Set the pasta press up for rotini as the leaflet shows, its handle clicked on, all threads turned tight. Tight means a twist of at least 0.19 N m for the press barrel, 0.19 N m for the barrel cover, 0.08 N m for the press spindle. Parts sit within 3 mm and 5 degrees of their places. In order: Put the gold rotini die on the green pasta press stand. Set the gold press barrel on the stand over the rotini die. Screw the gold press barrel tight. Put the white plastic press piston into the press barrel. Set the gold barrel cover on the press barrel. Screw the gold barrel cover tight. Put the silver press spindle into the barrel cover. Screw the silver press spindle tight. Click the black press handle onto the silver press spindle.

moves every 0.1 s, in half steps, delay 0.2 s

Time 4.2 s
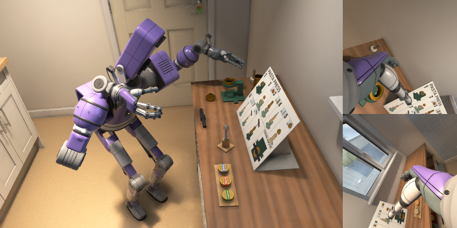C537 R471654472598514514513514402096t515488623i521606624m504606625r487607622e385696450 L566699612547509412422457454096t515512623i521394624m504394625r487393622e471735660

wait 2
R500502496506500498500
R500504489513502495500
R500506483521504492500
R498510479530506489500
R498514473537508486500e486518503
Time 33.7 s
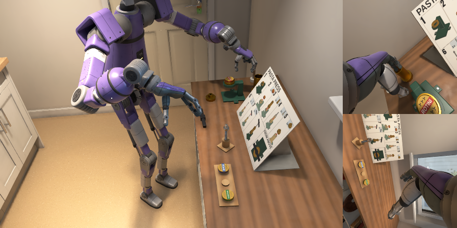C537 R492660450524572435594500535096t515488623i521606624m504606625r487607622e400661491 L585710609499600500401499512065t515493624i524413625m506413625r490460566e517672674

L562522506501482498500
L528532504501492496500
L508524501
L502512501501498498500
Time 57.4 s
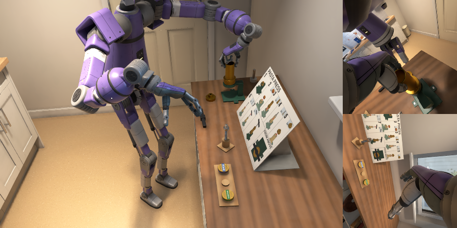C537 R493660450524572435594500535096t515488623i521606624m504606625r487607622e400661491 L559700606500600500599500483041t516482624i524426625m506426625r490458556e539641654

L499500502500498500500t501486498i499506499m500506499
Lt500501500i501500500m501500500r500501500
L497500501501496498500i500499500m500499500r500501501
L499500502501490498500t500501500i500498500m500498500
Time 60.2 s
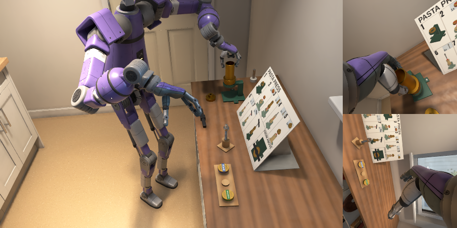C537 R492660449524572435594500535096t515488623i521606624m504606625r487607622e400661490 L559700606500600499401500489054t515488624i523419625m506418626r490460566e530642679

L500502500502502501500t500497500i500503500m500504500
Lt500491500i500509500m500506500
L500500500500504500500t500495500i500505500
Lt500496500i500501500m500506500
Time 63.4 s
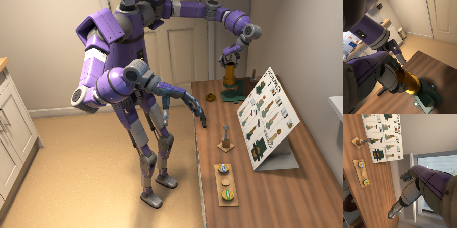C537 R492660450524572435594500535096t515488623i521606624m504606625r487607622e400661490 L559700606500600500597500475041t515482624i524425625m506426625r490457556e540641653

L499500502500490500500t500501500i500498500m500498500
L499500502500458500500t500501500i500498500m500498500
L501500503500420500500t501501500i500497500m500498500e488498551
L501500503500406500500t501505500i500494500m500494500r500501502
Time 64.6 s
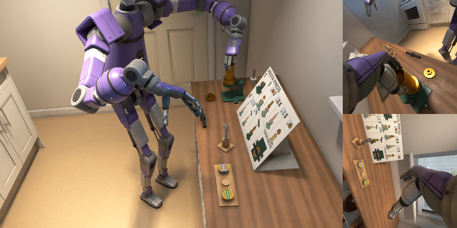C537 R492660450525572435594500535096t515488623i521606624m504606625r487607622e400661491 L559700606500600501520499598055t515488624i524419625m506419625r490459566e525636687

L500500500498424499500
L498500499498428499500
L498498499500428500500
L500498500500428500500
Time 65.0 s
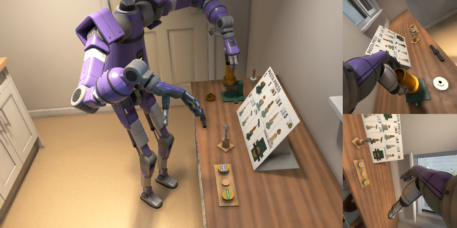C537 R492660450524572435594500535096t515488623i521606624m504606625r487607622e400661491 L558700607499600501454499589054t515488624i524419625m506419625r490460566e520633694

L501500498500422500500
L501500498499414497500
L503500499499406497500e532522461
L503498499500404500500
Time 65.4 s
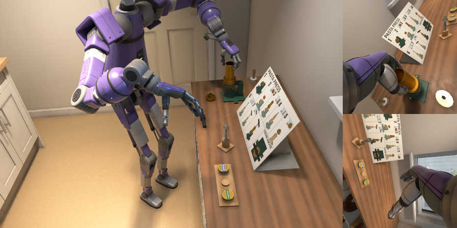C537 R492660450524572435594500535096t515488623i521606624m504606625r487607622e400661491 L558700607499600500411500546054t515488624i524419625m506419625r490460566e522635692

L503498499500426500500
L500500500503464499500
hold
hold
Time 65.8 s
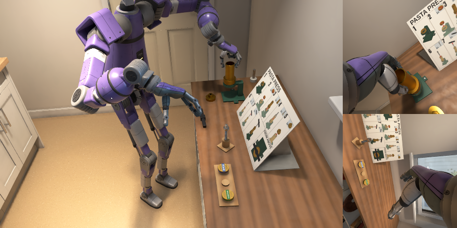C537 R492660449524572435594500535096t515488623i521606624m504606625r487607622e400661491 L558700606500600500400500504054t515488624i524419625m506419625r490460566e528640683

L500502500500500500500
hold
L500500500
Lt500495500i500505500m500505500
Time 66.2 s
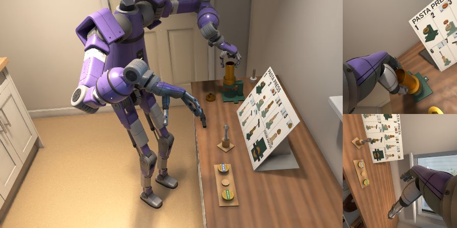C537 R492660450524572435594500535096t515488623i521606624m504606625r487607622e400661491 L558700606500600500400500504054t515488624i524419625m506419625r490460566e528640683

L502500501500502500500
Lt499495500i500505500m500505500
L500500500500502500500t499496500i500505500m501505500
L498500499500504500500t500501500i500501500m501500500
Lt500491499i499504500m500504499r500500499
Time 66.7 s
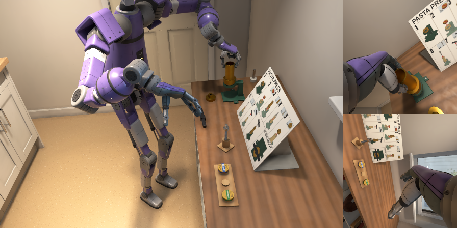C537 R492660450524572435594500535096t515488623i521606624m504606625r487607622e400661491 L559700606500600500400500505045t515484624i524423625m506423625r490460566e528640683

L498500499499526502500t501479496i499509499m499509497r500500497
L498502499499570502500t502471493i498514498m499514496
L499500502500594500500t502473493i499514497r500500497
L499500502500594500500t502472492i499516497m500516496r500500497
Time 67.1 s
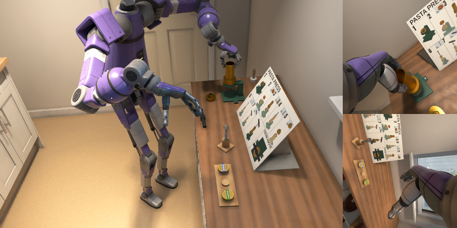C537 R492660449524572435594500535096t515488623i521606624m504606625r487607622e400661491 L559700606499600500402499521042t515481624i524424625m506424625r490460564e525637688

L499502502500588500500
L500500500499578502500r500500497
L500500500499574502500
L499502502500570500500r500499497
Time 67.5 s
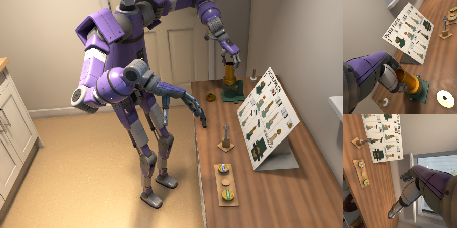C537 R492660450524572435594500535096t515488623i521606624m504606625r487607622e400661491 L559700606500600501444499583041t516481624i524425625m506424625r490460560e520633694

L499502502500574500500
L498500499500576500500
L498500499500580500500r500499499e527510467
L498500499500594500500
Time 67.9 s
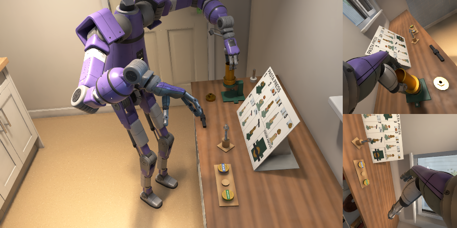C537 R492660450524572435594500535096t515488623i521606624m504606625r487607622e400661491 L559700606500600500495500600041t516481624i524425625m506425625r490459557e522634691

L498500499500604500500
L498500499500610500500r499499499
L498500499500610500500e546516410
L497500501502610501500
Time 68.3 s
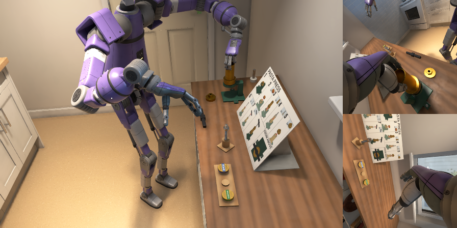C537 R492660450524572435594500535096t515488623i521606624m504606625r487607622e400661491 L559700606500600500564500576041t515481624i524425625m506425625r490458556e531639678

L497500501503612499500
L497500501501610498500
L499500502501604498500e520496429
L500500500503562499500
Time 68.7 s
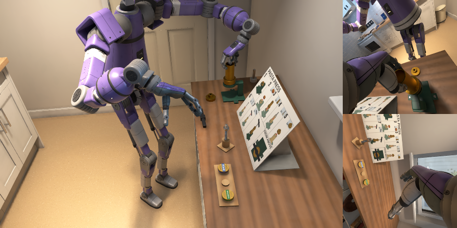C537 R493660449524572435594500535096t515488623i521606624m504606625r487607622e400661491 L559700606500600499599500514041t515482624i524426625m506426625r489457556e538641659

L500500500503524499500
hold
hold
Lt501477495i499510498m500510497
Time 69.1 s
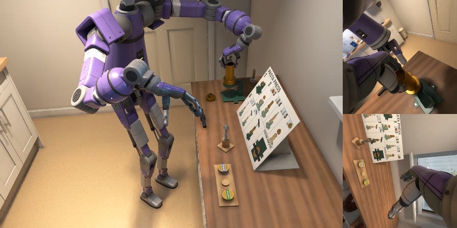C537 R492660450524572435594500535096t515488623i521606624m504606625r487607622e400661491 L559701606499600499597501475041t516482624i524426625m506426625r489457556e540640653

L499500502501498498500t500492499i499503499m500503499
L499500502501496498500t500501500i500499500m500499500
L499500502500490500500t500501500i500499500m500499500
L500500500500454500500t500501500i500498500m500498500
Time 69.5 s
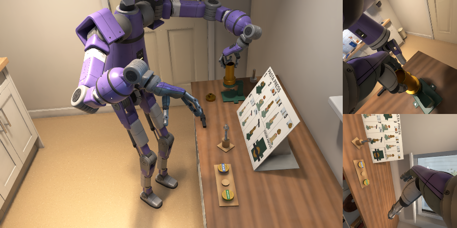C537 R492660449524572435594500535096t515488623i521606624m504606625r487607622e400661491 L559701606500600500597500476043t515483624i524426625m506425625r489457556e540640653

L500500500500412500500t501501500i500497500m500498500
L499500502500394500500t501505500i500495500m500495500r500501502
L499500502500392500500t500504500i500495500m500495500r500501505e472490588
L500500500498390499500t499502500r501503506
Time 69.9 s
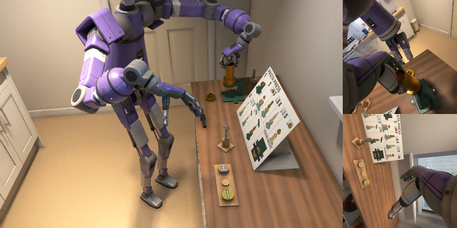C537 R492660450525572435594500535096t515488623i521606624m504606625r487607622e400661491 L559701606500600501595499530050t516487624i524422625m506422625r489457556e537641664

L500500500498392499500r501502506
L500498500497394501500t500499500m501500500r501501505
L500498500497394501500t500499500
L500498500498404499500r500500502
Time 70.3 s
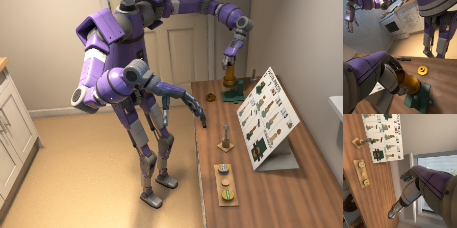C537 R492660450525572435594500535096t515488623i521606624m504606625r487607622e400661490 L559701606500600501544499590055t515489624i524419625m506419625r490460564e528638683

L500500500498414499500
L498500499498424499500
L498500499500426500500
L498500499500428500500
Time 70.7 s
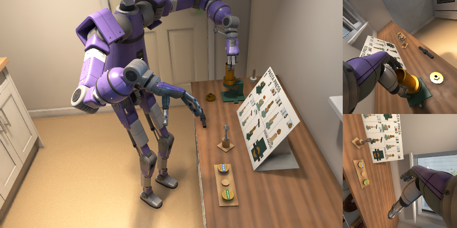C537 R492660450524572435594500535096t515488623i521606624m504606625r487607622e400661490 L559701607500600501478499598054t515488624i524419625m507419625r490460566e521634693

L498500499498428499500
L501500498498422499500
L503498499500418500500e518506481
L503498499500410500500
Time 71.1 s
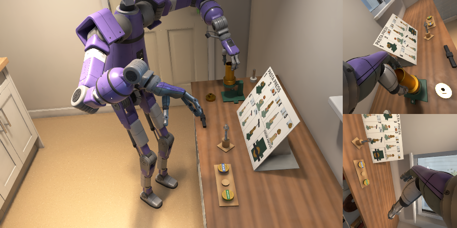C537 R492660450524572435594500535096t515488623i521606624m504606625r487607622e400661490 L558701607499600501435499576054t515488624i524419625m507419625r490460566e520634694

L504498500501400498500
L503500499501420498500
L501500498501462498500
hold
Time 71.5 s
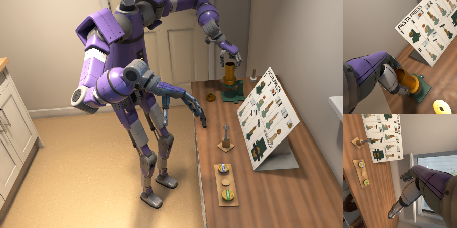C537 R492660450524572435594500535096t515488623i521606624m504606625r487607622e400661490 L558700606500600499402500519054t515488624i524419625m507419625r490460566e527638685

hold
L499500502
hold
Lt500497500i500503500m500504500
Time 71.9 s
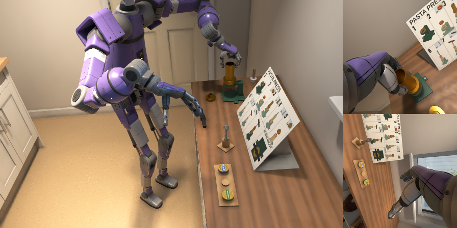C537 R492660450524572435594500535096t515488623i521606624m504606625r487607622e400661490 L558700606500600500401500510054t515488624i524419625m507419625r490460566e528639684

Lt500491500i500505500m500505500
L500500500500502500500t500495500i500505500m500505500
L500500500500504500500t500496500i500505500m500505500
Lt500499500i499501500m500501500
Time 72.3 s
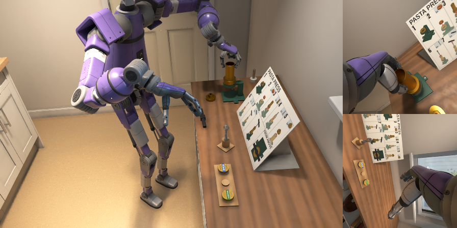C537 R492660450524572435594500535096t515488623i521606624m504606625r487607622e400661490 L559700606500600500401500511045t515483625i524422625m507423626r490460566e527639684

L500502500500502500500t501488498i499505499m500505498r500499499
L500502500500514500500t501477495i499510498m499510497r500500497
L500500500500552500500t502471492i499514497m499513496
L498500499499586502500r500500497
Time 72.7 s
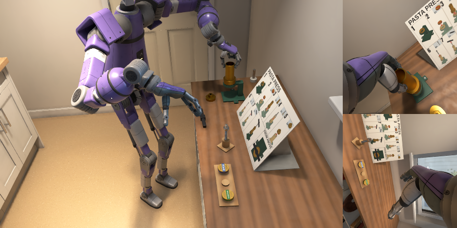C537 R492660450524572435594500535096t515488623i521606624m504606625r487607622e400661490 L559701606500600500401500516042t516481624i524424625m506424625r490460564e527638685

L497500501499590502500t502471492i499515497m500514496r500500497
L498500499500584500500t502472492m500515496r500500497
L498500499500580500500r500500497
L498500499499574502500r500499497
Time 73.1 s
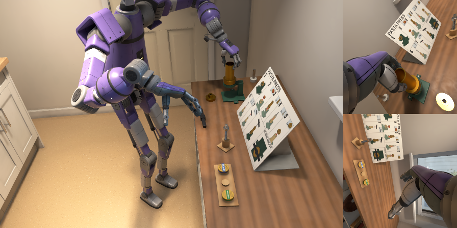C537 R492660450524572435594500535096t515488623i521606624m504606625r487607622e400661490 L559701607500600501436499577041t515480624i524424625m506424625r490460560e520633693

L500500500499572502500
L500500500500572500500
L498500499500578500500i498515497r500499498
L498500499500580500500
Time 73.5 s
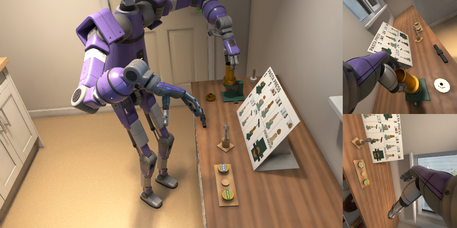C537 R492660450524572435594500535096t515488623i521606624m504606625r487607622e400661490 L559701607500600501479499598041t515480624i524424625m506424625r490459558e521633693

L498500499497576501500e529510462
L498500499498568499500t502472492r499499499
L496500499500564500500
L496500500502562501500t498472492
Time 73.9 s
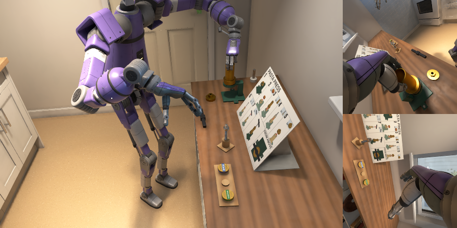C537 R493660449524572435594500535096t515488623i521606624m504606625r487607622e400661491 L559701606500600499539500592041t518480624i524424625m505425625r490457556e527636685

L496500500502564501500
L496500500500564500500
L496500500500564500500t495472492m502513496
L498500499501564498500t493472492i499513498
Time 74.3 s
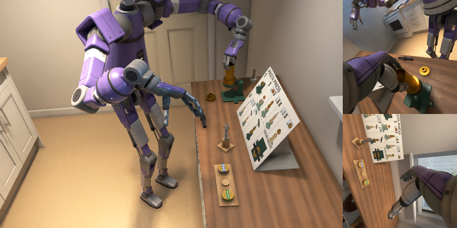C537 R493660450524572435594500535096t515488623i521606624m504606625r487607622e400661491 L559701606499600500572501569040t521481624i524425625m504426625r489457555e533639675

L501500498501566498500t490472492e523500444
L504500495501562498500
L503500492501546498500t486474492i499508498
L503500491501522498500t484476492
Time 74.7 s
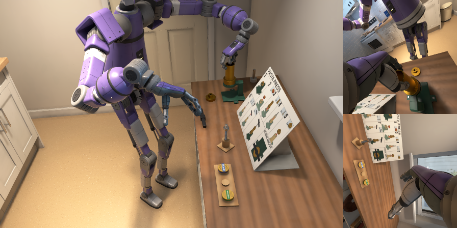C537 R492660450524572435594500535096t515488623i521606624m504606625r487607622e400661491 L558701608499600500595501530036t524478624i524429625m506425625r489457555e537640664

Lt483479494i499505499m501512497
Lt483482495i500504500m501511497
Lt491485496i500503499m501510497
Lt493493499i500502500m500505499
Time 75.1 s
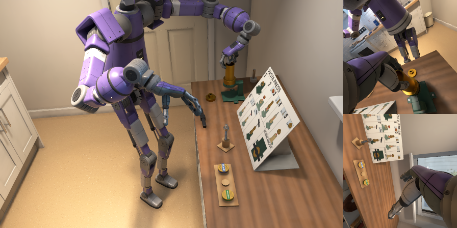C537 R492659450525572435594500535096t515488623i521606624m504606625r487607622e400661491 L558701608499600501598501521036t524478624i524429625m506425625r489457555e538640662

L502500488499500497500t500499500i499500500m499500500
L502500490499498497500t499500500i499499500m499499500
Lt499501500i499499500m500498500
L502486494501498498500t498501500i500499500m500498500
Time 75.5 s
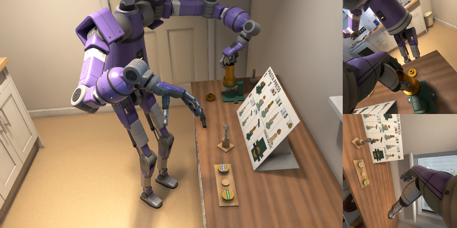C537 R492660450524572435594500535096t515488623i521606624m504606625r487607622e400661491 L558701607499600500598501522039t527480624i524427625m506424625r489457555e538640662

L501466496t498502500i500497500m500496500
L506450500499496497500t493507500i500493500m500494500r500502505
L513444505496492499500t490507500i500492500m500497500r500501505
L529460515492484497500t491505500i500495500r501501505
